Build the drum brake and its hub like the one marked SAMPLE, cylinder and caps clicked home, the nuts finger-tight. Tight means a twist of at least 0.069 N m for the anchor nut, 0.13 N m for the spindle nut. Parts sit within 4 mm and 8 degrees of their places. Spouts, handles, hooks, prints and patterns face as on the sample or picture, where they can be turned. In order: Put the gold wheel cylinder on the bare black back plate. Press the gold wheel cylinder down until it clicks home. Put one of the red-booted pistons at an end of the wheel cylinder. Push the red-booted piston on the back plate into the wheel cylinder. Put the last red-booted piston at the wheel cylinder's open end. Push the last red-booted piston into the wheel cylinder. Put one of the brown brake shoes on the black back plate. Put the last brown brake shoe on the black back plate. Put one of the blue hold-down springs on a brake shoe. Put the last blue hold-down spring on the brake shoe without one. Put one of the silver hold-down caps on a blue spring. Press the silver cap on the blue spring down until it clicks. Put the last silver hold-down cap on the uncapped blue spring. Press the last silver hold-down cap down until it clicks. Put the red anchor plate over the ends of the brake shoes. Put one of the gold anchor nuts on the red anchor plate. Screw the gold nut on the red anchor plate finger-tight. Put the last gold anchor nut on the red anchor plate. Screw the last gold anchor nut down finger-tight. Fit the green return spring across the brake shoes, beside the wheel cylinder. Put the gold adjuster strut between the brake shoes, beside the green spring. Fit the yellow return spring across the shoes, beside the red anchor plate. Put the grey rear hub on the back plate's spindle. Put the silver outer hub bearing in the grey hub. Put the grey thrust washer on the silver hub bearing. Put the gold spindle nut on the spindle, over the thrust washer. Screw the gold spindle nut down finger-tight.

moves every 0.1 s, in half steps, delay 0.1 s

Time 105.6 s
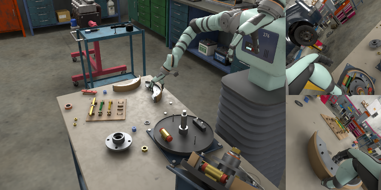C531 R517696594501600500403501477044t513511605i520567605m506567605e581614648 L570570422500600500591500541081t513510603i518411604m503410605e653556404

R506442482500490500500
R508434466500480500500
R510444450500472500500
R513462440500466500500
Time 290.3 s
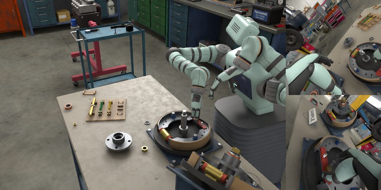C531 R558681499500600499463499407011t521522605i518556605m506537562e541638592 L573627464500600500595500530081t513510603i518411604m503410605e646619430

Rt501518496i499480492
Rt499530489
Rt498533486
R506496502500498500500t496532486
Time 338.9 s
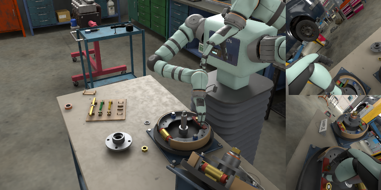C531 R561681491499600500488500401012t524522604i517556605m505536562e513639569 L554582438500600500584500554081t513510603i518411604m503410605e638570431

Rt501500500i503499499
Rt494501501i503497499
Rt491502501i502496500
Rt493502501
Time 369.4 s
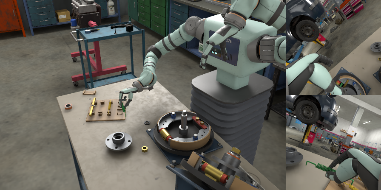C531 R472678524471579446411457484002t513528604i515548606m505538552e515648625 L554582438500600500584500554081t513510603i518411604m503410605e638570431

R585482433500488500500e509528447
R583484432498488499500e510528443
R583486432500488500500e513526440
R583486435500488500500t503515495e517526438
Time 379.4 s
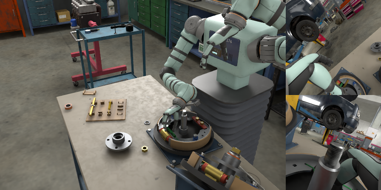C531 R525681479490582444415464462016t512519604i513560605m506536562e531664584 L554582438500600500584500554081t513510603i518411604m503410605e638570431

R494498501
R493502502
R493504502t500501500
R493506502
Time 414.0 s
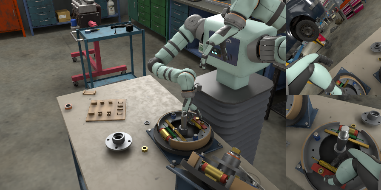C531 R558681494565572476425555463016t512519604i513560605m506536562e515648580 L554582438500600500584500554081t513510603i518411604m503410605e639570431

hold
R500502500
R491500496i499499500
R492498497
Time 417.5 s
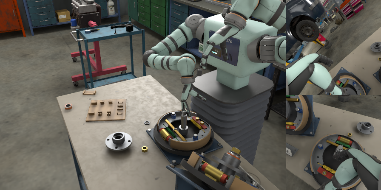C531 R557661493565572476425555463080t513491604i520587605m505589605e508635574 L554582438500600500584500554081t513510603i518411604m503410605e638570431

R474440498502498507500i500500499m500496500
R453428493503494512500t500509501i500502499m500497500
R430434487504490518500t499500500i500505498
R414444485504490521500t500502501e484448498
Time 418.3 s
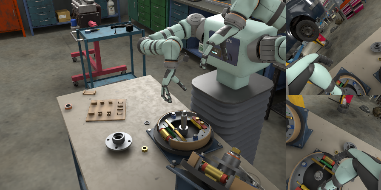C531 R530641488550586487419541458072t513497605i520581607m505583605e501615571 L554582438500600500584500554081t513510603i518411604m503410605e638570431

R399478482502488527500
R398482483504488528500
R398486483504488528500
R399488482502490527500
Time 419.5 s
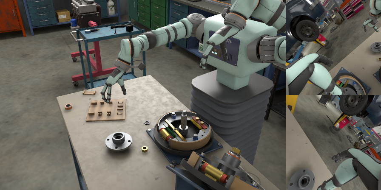C531 R468634477501600501421501439073t513496605i520581607m505583605e505605562 L554582438500600500584500554081t513510603i518411604m503410605e639570431

hold
hold
hold
hold
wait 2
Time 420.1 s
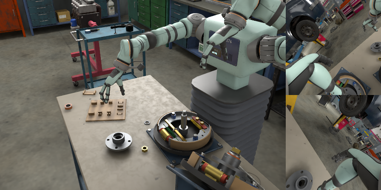C531 R467634476500600500421500439073t513496605i520582607m505583605e505606562 L554582438500600500584500554081t513510603i518411604m503410605e639570431

R502502504 L500500503
R502510504e502522494 L500508503e496512499
R500522503e502540491 L500520503e494524498
R499536502e496552492 L499534502e494536495
R499544502e495558494 L499542502e494542495
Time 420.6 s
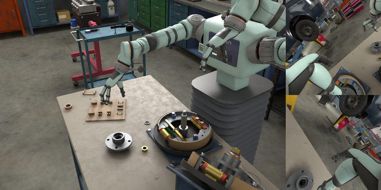C531 R467638477500600500421500439074t513496605i520582607m505583605e505610561 L554585438500600500584500554081t513510603i518411604m503410605e639572431

R500546503e494558495 L498544503501500498500e495544494
R503538502500500500500e492550497 L499538504e494538495
R502536504i500503499e491548496 L502536504e494540495
R502532504e489548494 L502532504e492542494
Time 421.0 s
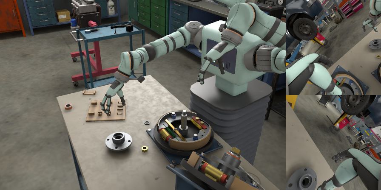C531 R467648476500600500421500439074t513496605i520582606m505583605e503623561 L553595438501600501584499554081t513510603i518411604m503410605e638581429

R502534504e489550494 L500532503e492542494
R500538503e489552494 L500536503e492542494
R500536503501500498500e489552494 L500536503e492542494
R500536503e488554493 L500536503e490544493
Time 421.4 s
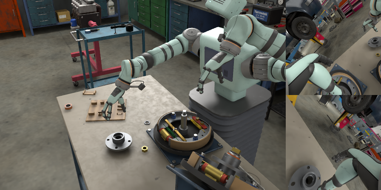C531 R467657476500600500421500439074t513496605i520582606m505583605e500634561 L554604438501600501584499554081t513510603i518411604m503410605e637590428

R500540503e486558495 L500540503e490548493
R499540504e486560495 L500540503e489550492
R501540506e486558495 L502538504e489550492
R502536504e486556495 L501536506e489546492
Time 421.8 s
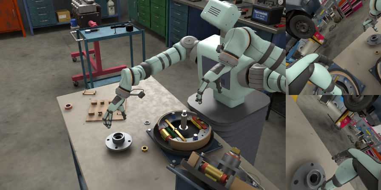C531 R467667476501600501421501439074t513496605i520582606m505583605e497647560 L553613437501600501584499554081t513510603i518411604m503410605e636601427

R503532502e486554492 L502534504e489546492
R503534502e485556494 L504536505e489548492
R502534504e485556494 L504536505e489550492
R502528504499500502500e483552492 L502528504e486548492
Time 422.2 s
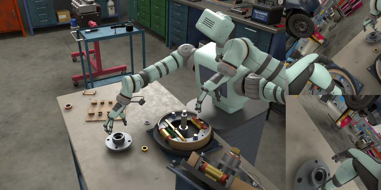C531 R467675476501600501421501439074t513496605i520582606m505583605e494660559 L554622438501600501584499554081t513510603i518411604m503410605e635611425

R502516504i500502499e484544491 L504516505499500502500e483542492
Ri500502499e492526491 L505504506e488526493
R505492504 L505496506
hold
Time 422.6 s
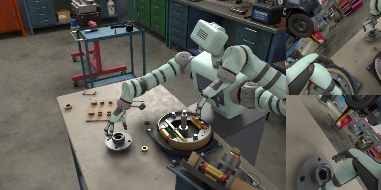C531 R467680476500600500421500439073t513496605i520581607m505583605e490669558 L554627438500600500584500553081t513510603i518411604m503410605e633620424

R504500505
hold
hold
R498516503
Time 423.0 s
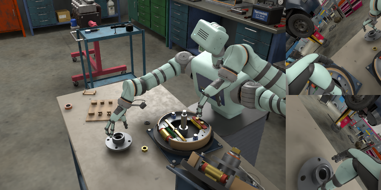C531 R468679477500600500421500439073t513496605i520581607m505583605e491669558 L555626439500600500584500554081t513510603i518411604m503410605e633619424

R499528504499502502500
R498534506
R499536504
R500534503 L500498503
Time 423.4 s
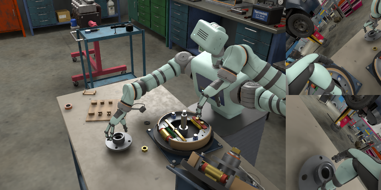C531 R467685477499600500420500440073t513496605i520581607m505583605e491672559 L554627438500600500584500553081t513510603i518411604m503410605e633619424

R500526503
R502514504
hold
Ri500504499
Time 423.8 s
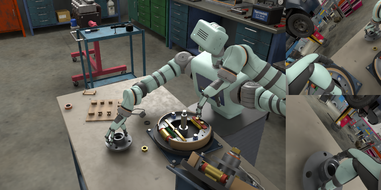C531 R467690477499600500420499440073t513496605i520581607m505583605e491675560 L554627438500600500584500553081t513510603i518411604m503410605e633619424

Rt500504501i500503499m500497500
Rt500510501i500499500m500494500
Rt500506501i500499500m500497500
Rt500497499i500503499m500504500
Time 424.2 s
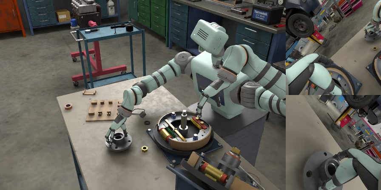C531 R467691477499600500420499440073t513497605i520584606m505582605e491675560 L554627438500600500584500553081t513510603i518411604m503410605e633619424

Rt500490498i500506498m500509500
Rt500489498m500509500
Rt500492498m500507500
Rt500497499
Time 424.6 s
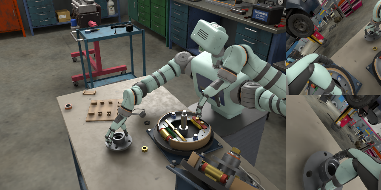C531 R467691477499600500420499440080t513493604i520587605m505587605e491675560 L554627438500600500584500553081t513510603i518411604m503410605e633619424

hold
hold
hold
hold
Rm500499500
hold
hold
R500498503
Rm500499500
Rm500498500
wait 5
Rm500498500
Rm500498501
hold
hold
hold
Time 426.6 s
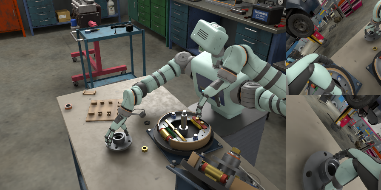C531 R467691477499600500420499440080t513490603i520588604m505589605e491675560 L554627438500600500584500553081t513510603i518411604m503410605e633619424

hold
hold
hold
hold
hold
hold
Rm500498500
hold
hold
hold
hold
hold
hold
hold
Rm500498501
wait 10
Rt500509501i500492501m500495500
hold
Rt500508501i500493501
Rt500506500i500494500m500495500
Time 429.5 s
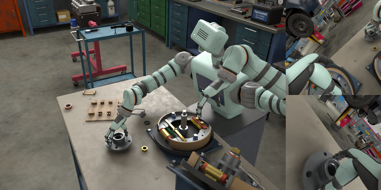C531 R467691477499600500420499440075t513497604i520582605m505587605e491675560 L554627438500600500584500553081t513510603i518411604m503410605e633619424

Rt500505500m500495500
Rt500505500i500496500m500494500
Rt500506500i500495500m500494500
Rt500506500i500495500m500494500
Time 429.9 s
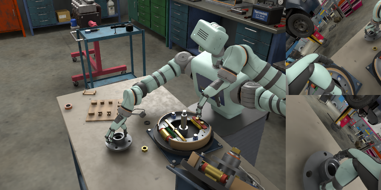C531 R467691477499600500420499440065t513501604i520576605m505583605e491675560 L554627438500600500584500553081t513510603i518411604m503410605e633619424

Rt500506500i500495500m500494500
Rt500506500i500495500m500495500
Rt500501500i500495500m500495500
Ri500499500m500495500
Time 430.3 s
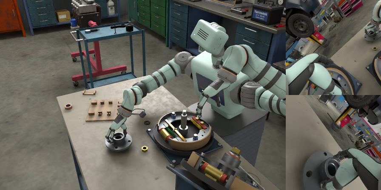C531 R467691477499600500420500440055t513505604i520571605m505575605e491675560 L554627438500600500584500553081t513510603i518411604m503410605e633619424

Rm500495500
Rm500495500
Rm500495500
Rt500502500m500500501
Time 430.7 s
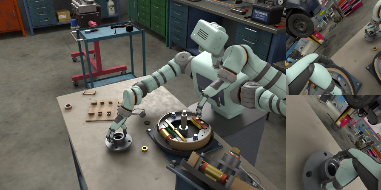C531 R467691477499600500420499440052t513505604i520570605m505569605e491675560 L554627438500600500584500553081t513510603i518411604m503410605e633619424

Rt501518499i500492500m500493499
Rt502534494i499484498m500486497
Rt504543487i498478496m499480494
hold
Rt505543486i498477495m500479493
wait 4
R500480500
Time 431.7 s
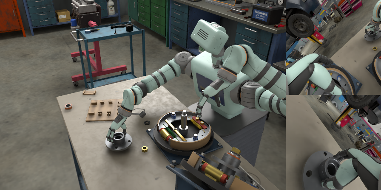C531 R467690477500600500420500439047t512508605i521569605m506568605e491675560 L554627438500600500584500553081t513510603i518411604m503410605e633619424

R500460500
R502424501
R511394506497496500500
R533380510497486500500
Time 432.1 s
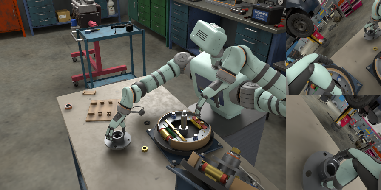C531 R466685477500600500420500440047t513508605i521569605m506568605e491672559 L553627438500600500584500553081t513510603i518411604m503410605e633619424

R554392511500474500500
R567418510500466500500
R570440510500464500500
R569450511500464500500
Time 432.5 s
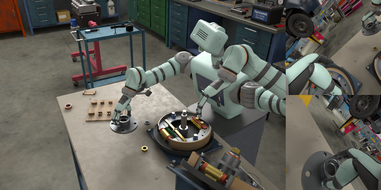C531 R476665478500600500432500427047t513508605i521569605m506568605e489663557 L554627438500600500584500554081t513510603i518411604m503410605e634619424

R570452513500464500500
R573456512500464497500
R574458511500462497500
R574460511498462499500
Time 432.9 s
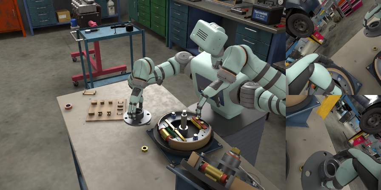C531 R491658480500600500454500411047t513508605i521569605m506568605e489660557 L554627438500600500585500553081t513510603i518411604m503410605e634619424

R572462511500462500500
R572466511501464498500e508498483
R572466511500464497500e510500480
R573466509498462499500e509494482
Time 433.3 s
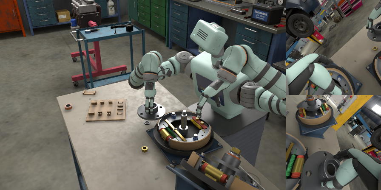C531 R507652481500600500481500402047t513508605i521569605m506568605e489657555 L554627438500600500584500553081t513510603i518411604m503410605e633619424

R573466509500462500500
R573470512501464498500
R573472512501464498500
R572476511500464500500
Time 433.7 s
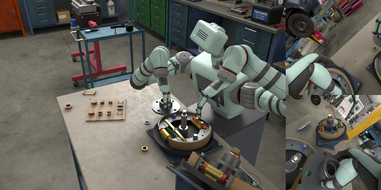C531 R522648483500600500509500400047t513508605i521569605m506568605e491655551 L554627438500600500584500553081t513510603i518411604m503410605e633619424

R569480511498464499500e522510471
R564494511500468497500e523524472
R554506508501472498500e518526479
R532516507500484500500e512530491
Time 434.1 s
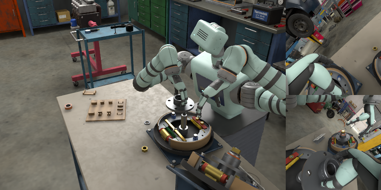C531 R537647485501600499535499406047t513508605i521569605m506568605e496656545 L554627438500600500584500553081t513510603i518411604m503410605e633619424

R511520506e504532501
R499508504e499520504
Re499506502
hold
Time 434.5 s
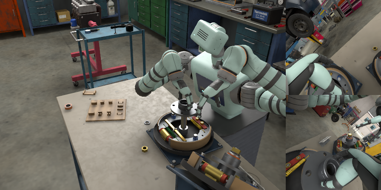C531 R541653485501600499542499409047t513508605i521569605m506568605e498662544 L554627438500600500585500553081t513510603i518411604m503410605e633619424

R505486504
hold
R504486505500498500500
R504488505500496500500
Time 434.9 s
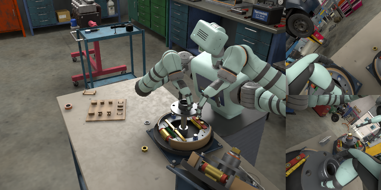C531 R541653485501600500541499409047t513508605i521569605m506568605e498662544 L554627438500600500584500553081t513510603i518411604m503410605e633619424

R504492505
R504496505500498500500
R504496505
R502498504
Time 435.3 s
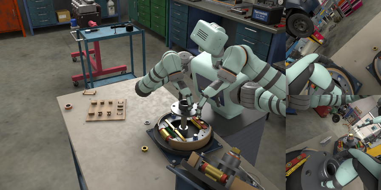C531 R541654485501600500543499410047t513508605i521569605m506568605e498663544 L554627438500600500585500553081t513510603i518411604m503410605e633619424

R502498504
R502498504
R502498504
R502498504
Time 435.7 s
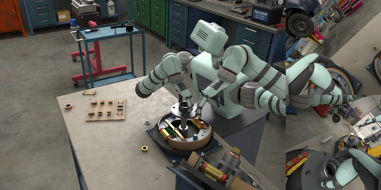C531 R541656485501600500544500410047t513508605i521569605m506568605e498665544 L554627438500600500584500553081t513510603i518411604m503410605e633619424

R502498504
R503498502
R503496502
R502496504
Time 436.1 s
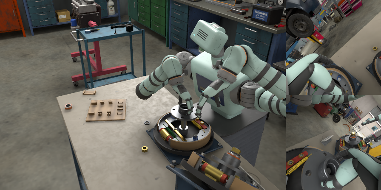C531 R541659485501600500544500410047t513508605i521569605m506568605e498667545 L554627438500600500584500553081t513510603i518411604m503410605e633619424

R502498504
R502500504
R504498505
R504498505
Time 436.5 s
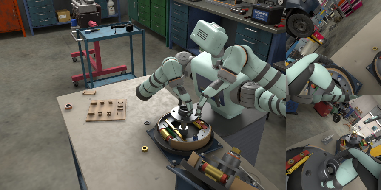C531 R541661485501600500544500410047t513508605i521569605m506568605e499669545 L554627438500600500584500553081t513510603i518411604m503410605e633619424

R503498502
R503500502
R502486504
hold
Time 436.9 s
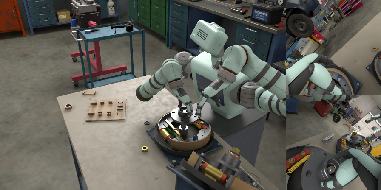C531 R541663485501600500544500410047t513508605i521569605m506568605e499671546 L554627438500600500585500553081t513510603i518411604m503410605e633619424

hold
hold
hold
hold
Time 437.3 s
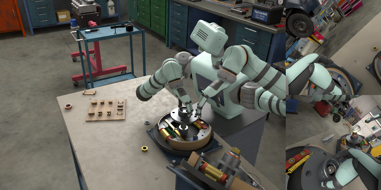C531 R541662485501600500544500410047t513508605i521569605m506568605e499670546 L554627438500600500584500553081t513510603i518411604m503410605e633619424

R504468505
R504448505
R505440504
R503448502
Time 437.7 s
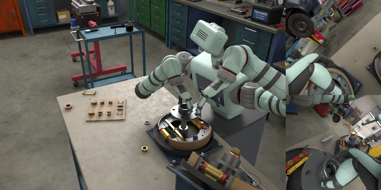C531 R542657485501600500544500410047t513508605i521569605m506568605e498666545 L554627438500600500585500553081t513510603i518411604m503410605e633619424

R502464504e502488494
Re504502495
hold
hold
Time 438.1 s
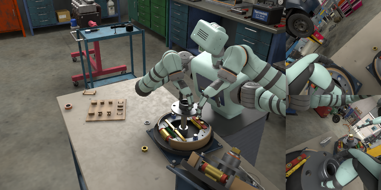C531 R542653485501600500544499410047t513508605i521569605m506568605e498662544 L554627438500600500584500553081t513510603i518411604m503410605e633619424

hold
hold
hold
R502484504
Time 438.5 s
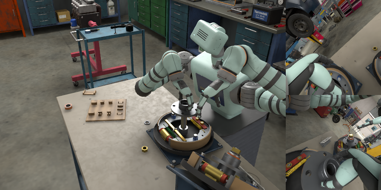C531 R542653485501600500544499410047t513508605i521569605m506568605e498662544 L554627438500600500585500553081t513510603i518411604m503410605e633619424

hold
hold
hold
R502488504
R501490506
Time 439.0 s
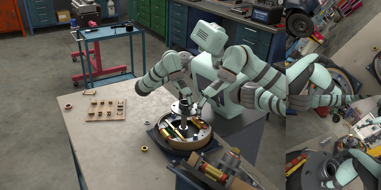C531 R542653485501600500544500410047t513508605i521569605m506568605e497661544 L554627438500600500584500553081t513510603i518411604m503410605e633619424

R501494506500502500500
R502498504
R502498504
R502498504
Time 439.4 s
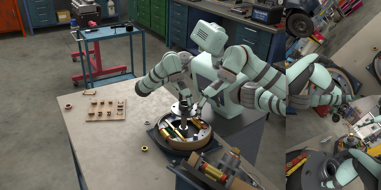C531 R541655485501600500543500410047t513508605i521569605m506568605e497663544 L554627438500600500584500553081t513510603i518411604m503410605e633619424

R502498504
R502498504
R502496504
R502496504
